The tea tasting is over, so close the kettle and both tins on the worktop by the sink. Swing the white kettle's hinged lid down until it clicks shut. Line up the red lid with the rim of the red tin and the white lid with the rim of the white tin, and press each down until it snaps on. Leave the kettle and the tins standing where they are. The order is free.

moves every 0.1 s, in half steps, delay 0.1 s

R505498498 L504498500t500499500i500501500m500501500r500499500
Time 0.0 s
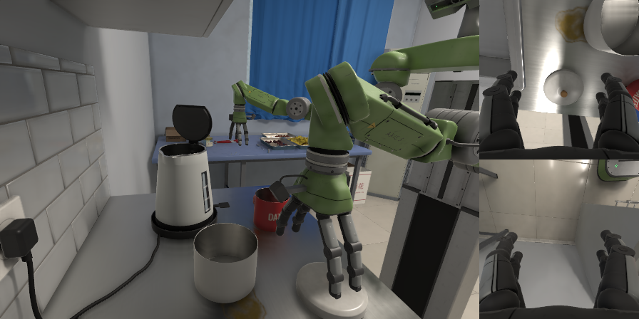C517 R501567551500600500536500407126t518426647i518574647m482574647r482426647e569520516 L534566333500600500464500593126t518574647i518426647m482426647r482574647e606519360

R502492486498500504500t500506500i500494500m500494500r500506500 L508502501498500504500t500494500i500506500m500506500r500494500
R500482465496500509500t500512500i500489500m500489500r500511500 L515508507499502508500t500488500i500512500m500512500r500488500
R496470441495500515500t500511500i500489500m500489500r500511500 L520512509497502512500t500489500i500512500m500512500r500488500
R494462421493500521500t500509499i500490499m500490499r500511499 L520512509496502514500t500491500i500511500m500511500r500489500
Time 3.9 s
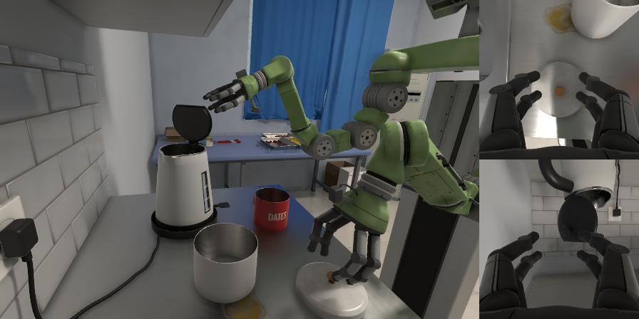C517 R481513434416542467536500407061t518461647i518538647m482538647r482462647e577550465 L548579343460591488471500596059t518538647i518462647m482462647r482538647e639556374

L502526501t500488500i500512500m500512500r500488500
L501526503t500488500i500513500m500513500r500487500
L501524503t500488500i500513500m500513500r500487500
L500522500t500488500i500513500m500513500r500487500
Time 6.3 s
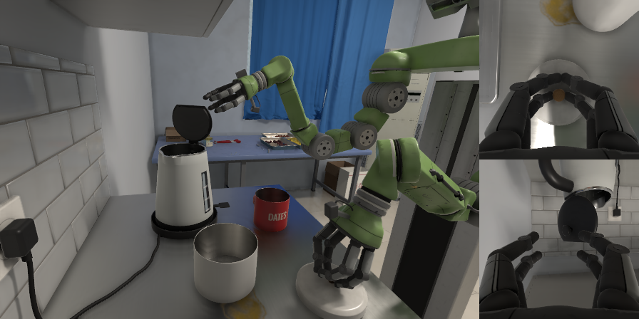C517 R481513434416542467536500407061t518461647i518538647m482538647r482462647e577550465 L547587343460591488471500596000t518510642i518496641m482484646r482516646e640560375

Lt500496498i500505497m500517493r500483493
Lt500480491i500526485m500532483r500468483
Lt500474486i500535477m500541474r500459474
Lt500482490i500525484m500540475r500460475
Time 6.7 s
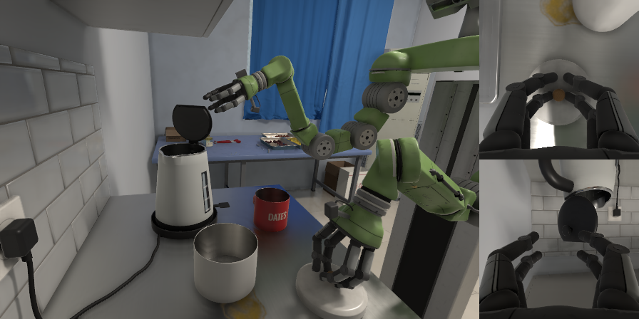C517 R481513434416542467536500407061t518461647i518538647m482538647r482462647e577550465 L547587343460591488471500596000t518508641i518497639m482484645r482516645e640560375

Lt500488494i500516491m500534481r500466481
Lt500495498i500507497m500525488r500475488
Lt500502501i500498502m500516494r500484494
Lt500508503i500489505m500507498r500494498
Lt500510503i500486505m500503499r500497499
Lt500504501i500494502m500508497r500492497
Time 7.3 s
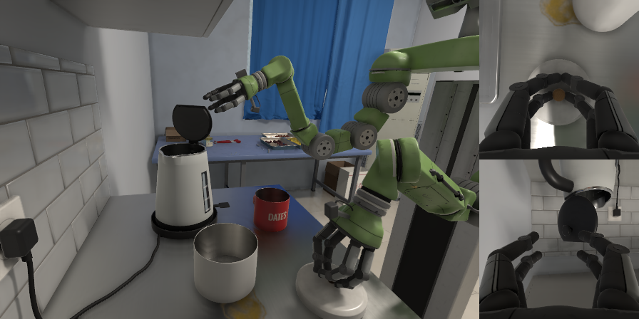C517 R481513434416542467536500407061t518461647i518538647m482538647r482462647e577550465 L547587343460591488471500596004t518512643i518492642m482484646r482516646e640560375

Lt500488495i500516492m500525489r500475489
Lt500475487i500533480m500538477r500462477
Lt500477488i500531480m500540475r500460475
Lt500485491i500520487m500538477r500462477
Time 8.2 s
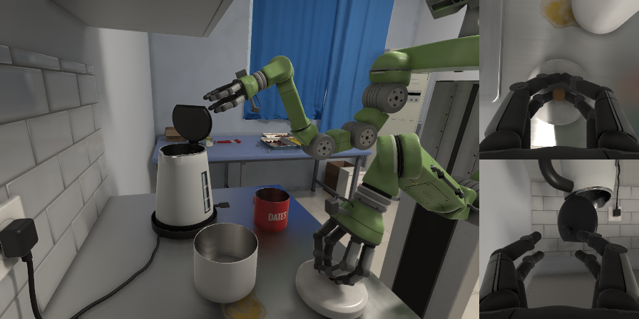C517 R481513434416542467536500407050t518467647i518533647m482533647r482467647e577550465 L547584343460591488471500596000t518510642i518496640m482484646r482516646e639559375

Rt500506499i500492498m500492498r500508498 L467412509499500502500t500499499i500501499m500514494r500486494
Rt500501500i500499500m500499500r500501500 L449420512498502504500t500482491i500523487m500530484r500470484
Rt500502500i500497500m500497500r500503500 L431436517499504508500t500473485i500536477m500541474r500459474
Rt500512496i500485495m500485495r500515495 L421452519497506512500t500479489i500528482
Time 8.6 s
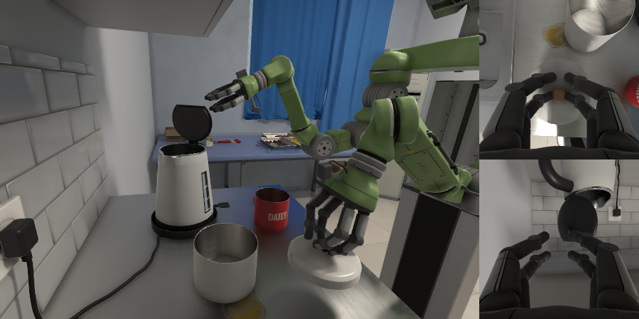C517 R481513434415542467536500407030t518477646i518523646m482523646r482477646e577550465 L538566345458590488472500596000t518508641i518497639m482484646r482516645e627547373

Rt500501500i500499500m500499500r500501500 L414466520497508512500t500487494i500517490m500535480r500465480
Rt500503499i500496499m500496499r500504499 L411476521499508513500t500494497i500509496m500527486r500473486
Rt500496502i500506503m500506503r500494503 L411480521499506513500t500501500i500500501m500518493r500482493
Rt500498501 L414484520497504512500t500508502i500491504m500509497r500492497
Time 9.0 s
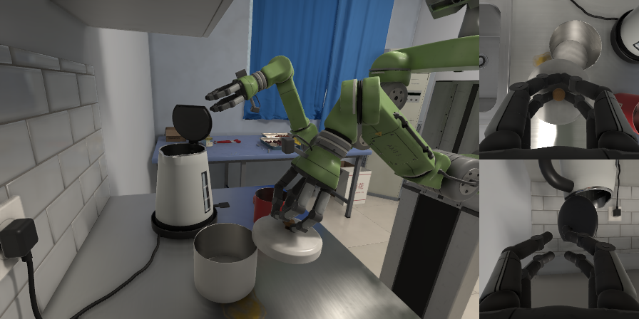C517 R480513434415542467536500407020t518482646i518517645m482517645r482483645e577550465 L522560349452587488476500597000t518507641i518497639m482485645r482515645e618542373

L428486518497504512500t500511504i500486506m500503500r500498500
Ri500501500m500501500r500499500 L448490514498504510500t500507503i500489505m500505499r500495499
L473492507t500491496i500511494m500522490r500478490
L490496502t500477488i500530481m500536478r500463478
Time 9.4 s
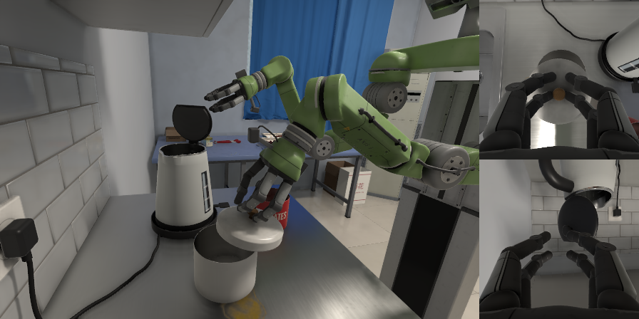C517 R480513434416542467536500407024t518480646i518520647m482520647r482480647e577550465 L506557352446584489479500598015t518517645i518486645m482483647r482517646e609536374

Lt500475486i500534477m500541473r500459473
Lt500484491i500522486m500539475r500461475
Lt500491495i500513493m500531483r500469483
Lt500498499i500504499m500523490r500477490
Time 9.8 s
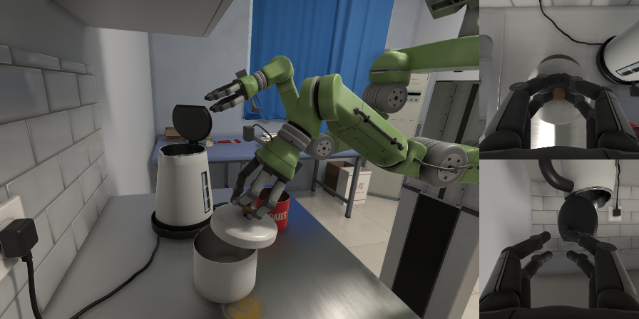C517 R481513434416542467536500407024t518480646i518520646m482520646r482480646e577550465 L504557353445583489479500598000t518508641i518497639m482485645r482515645e609536374

Lt500504502i500495503m500513495r500487495
Lt500511504i500486506m500503499r500497499
Li500486505m500503499r500497499
Lt500498499i500502499m500515494r500485494
Lt500482492i500524487m500531484r500469484
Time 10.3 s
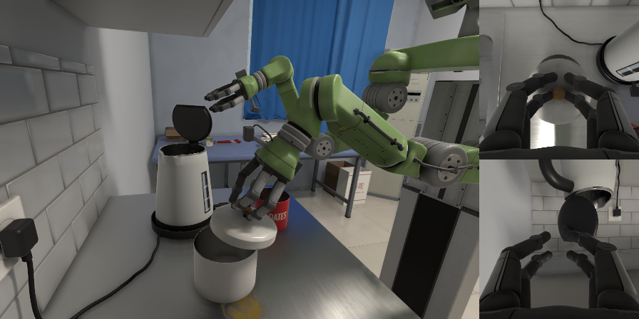C517 R480513434416542467536500407024t518480646i518520646m482520646r482480646e577550465 L504557353445583489479500598016t518517644i518485645m482483646r482517646e609536374

Lt500473486i500535477m500541474r500459474
Lt500481489i500526482
Lt500488494i500517490m500534480r500466480
Lt500495497i500508496m500526487r500474487
Lt500502501i500499501m500517493r500483493
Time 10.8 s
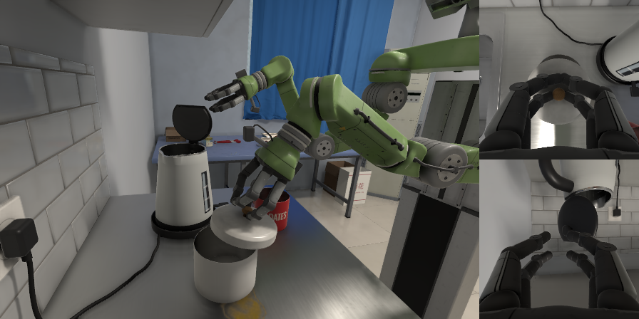C517 R480513434416542467536500407024t518480646i518520646m482520646r482480646e577550465 L504557353445583489479500598000t518508641i518497639m482485646r482515645e609536374

Lt500508503i500490505m500507498r500493498
Lt500511504i500486506m500503499r500498499
Lt500506502i500492504m500507498r500494498
Lt500489495i500514493m500523489r500477489
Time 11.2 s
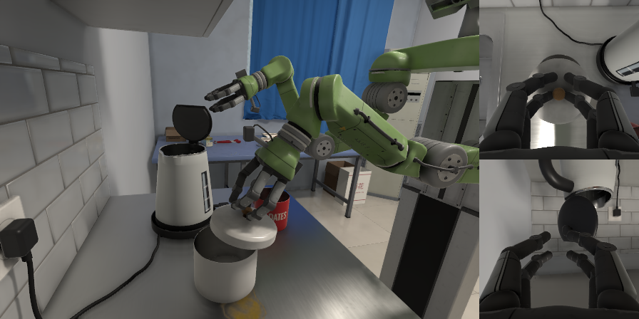C517 R480513434416542467536500407024t518480646i518520646m482520646r482480646e577550465 L504557353445583489479500598015t518517645i518486645m482484646r482517646e609536374

Lt500475488i500532480m500537478r500462478
Lt500476487i500532478m500540474r500459474
Lt500485491i500521485m500538476r500462476
Lt500492496i500513493m500531484r500470484
Lt500498499i500504498m500522490r500479490
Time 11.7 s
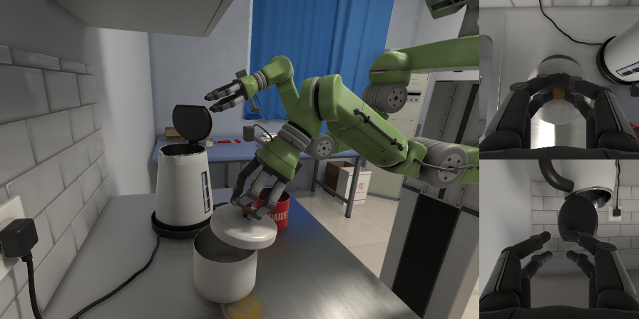C517 R480513434416542467536500407024t518480646i518520646m482520646r482480646e577550465 L504557353445583489479500598000t518507641i518497640m482485646r482515645e609536374

Lt500505502i500495503m500513496r500488496
Lt500511504i500486506m500503500r500498500
Lm500503499
Lt500498499i500502499m500516493r500485494
Lt500482491i500524486m500531483r500469483
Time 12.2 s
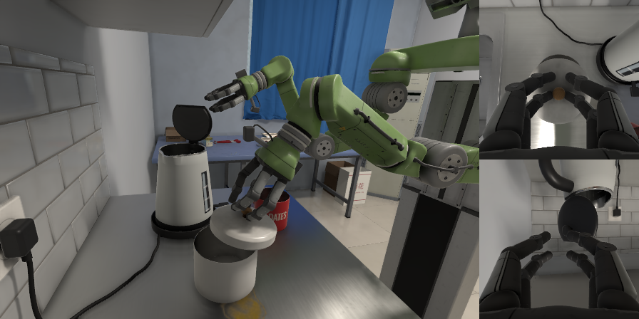C517 R480513434416542467536500407024t518480646i518520646m482520646r482480646e577550465 L504557353445583489479500598016t518517645i518485645m482483647r482517646e609536374

Lt500473485i500536476m500541473r500459473
Lt500481489i500527482m500540474r500460474
Lt500488494i500517490m500534480r500466480
Lt500495497i500508496m500526487r500474487
Lt500501501i500499501m500517493r500483493
Lt500508504i500490505m500507498r500493498
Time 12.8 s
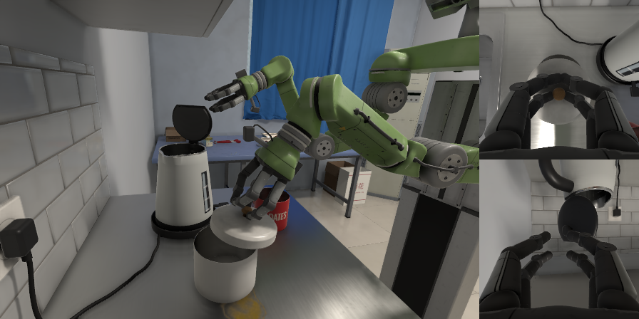C517 R480513434416542467536500407024t518480646i518520646m482520646r482480646e577550465 L504557353445583489479500598000t518508641i518497640m482485645r482515646e609536374

Lt500511504i500486506m500502500r500497500
Lt500506502i500492503m500506498r500494498
Lt500489495i500514493m500523489r500477489
Lt500475487i500532480m500537477r500462477
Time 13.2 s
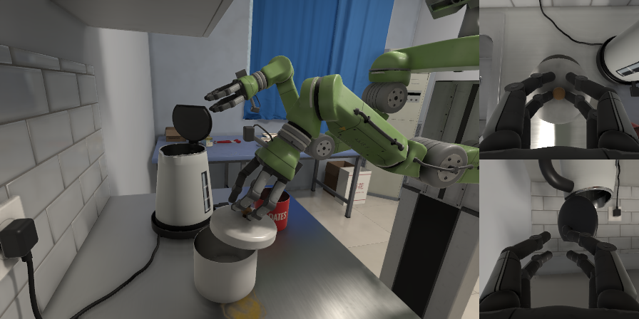C517 R480513434416542467536500407024t518480646i518520646m482520646r482480646e577550465 L504557353445583489479500598009t518514644i518489643m482484646r482516646e609536374

Lt500476487i500532479m500540474r500460474
Lt500485491i500521486m500538476r500462476
Lt500491495i500512493m500530484r500470483
Lt500498499i500504499m500521491r500478490
Lt500505502i500495503m500512496r500488496
Lt500511504i500486506m500502500r500498500
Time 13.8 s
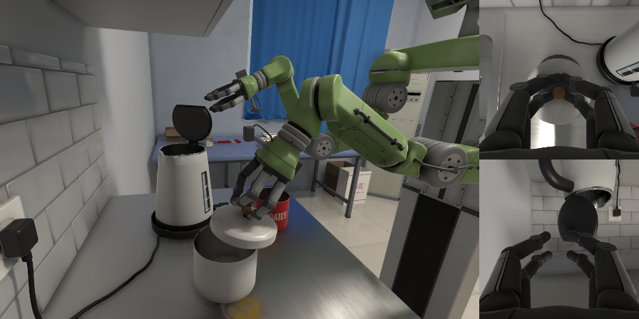C517 R480513434416542467536500407024t518480646i518520646m482520646r482480646e577550465 L504557353445583489479500598000t518508641i518497640m482485645r482515646e609536374

hold
Lt500498499i500502499m500515494r500485494
Lt500482491i500524486m500531483r500469483
Lt500473485i500535476m500541473r500459473
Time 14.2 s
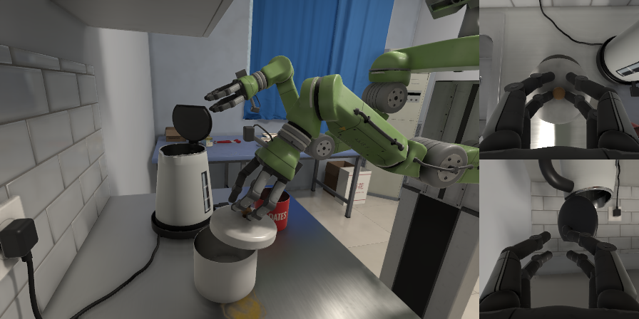C517 R480513434416542467536500407024t518480646i518520646m482520646r482480646e577550465 L504557353445583489479500598014t518517644i518486645m482484646r482516647e609536374

Rt500505500i500495500m500495500r500505500 L498502499t500480489i500526482m500540474r500460474
L490510498501500503500t500489494i500516491m500533481r500467481
Rt500505500 L480516495t500495498i500507497m500524488r500475487
Rt500505500i500495500m500495500r500505500 L476520494t500502501i500498502m500515494r500484494
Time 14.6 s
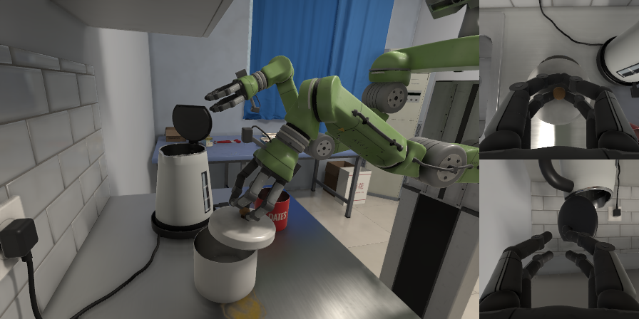C517 R481513434416542467536500407018t518483646i518517647m482517647r482483647e577550465 L503558353445583489479500598000t518507641i518497639m482486645r482515646e608536374

Rt500505500i500495500m500495500r500505500 L478518495t500509504i500489505m500505499r500494498
Rt500505500i500495500m500495500r500505500 L484512497t500511504i500486506m500502500r500497500
Rt500505500i500495500m500495500r500505500 L490506498500502500500t500504502i500494503m500507498r500492497
Rt500505500i500495500m500495500r500505500 L490502498501502498500t500488495i500516492m500525488r500475488
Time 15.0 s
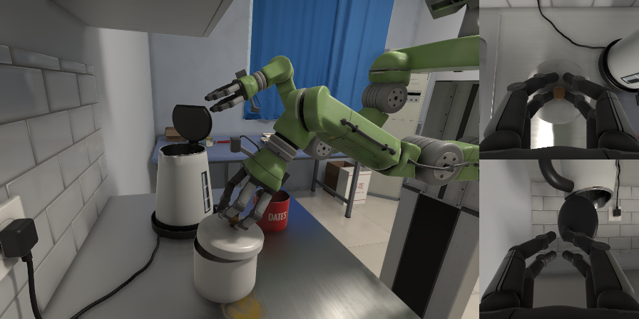C517 R480513434416542467536500407005t518490646i518511647m482511647r482489647e577550465 L497562351445582489480499598014t518517645i518487645m482484646r482516646e605534373

Rt500505500i500495500m500495500r500505500 L491504496501500492500t500475487i500534479m500538477r500461476
Ri500495500m500495500r500505500 L488506497504500486500t500477487i500532479m500540474r500460474
Rt500507497i500489496m500490496r500510496 L490510498504500482500t500485491i500520486m500537477r500463477
Rt500512494i500482491m500482491r500518491 L493510497504500482500t500492495i500511493m500529484r500471484
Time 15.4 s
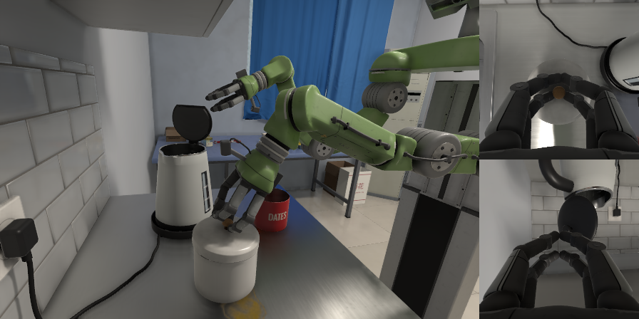C517 R481513434415542467536500407000t518494647i518507647m482507647r482493647e577550465 L495564351451587491480499598000t518508641i518498639m482486646r482514645e599525372

Rt500506498i500492497m500492497r500508497 L498510499504500486500t500498499i500503499m500520491r500480491
Rt500504499i500494498m500495498r500505498 L504512500t500505502i500493503m500510496r500490496
Rt500503499i500495498 L506512501t500511504i500485506m500502499r500498499
L506506501
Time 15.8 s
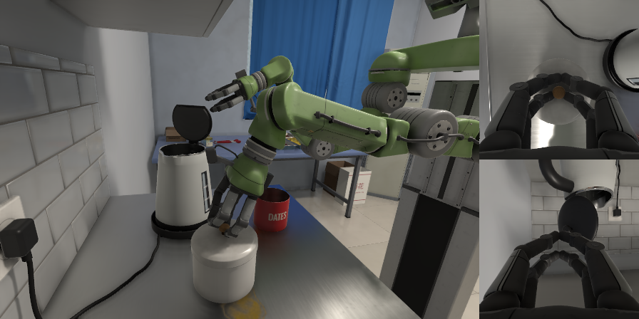C517 R480513434416542467536500407000t518495647i518507647m482506647r482494647e577550465 L494566351458591493480499598000t518509642i518496640m482485646r482515646e596519371

Rt500503498m500495498r500505498 Lt500496498i500505498m500516493r500484493
Lt500480490i500526485m500531483r500468483
Rr500505497 Lt500473485i500536476m500539475r500460474
Rm500495497 Lt500482490i500525483r500461475
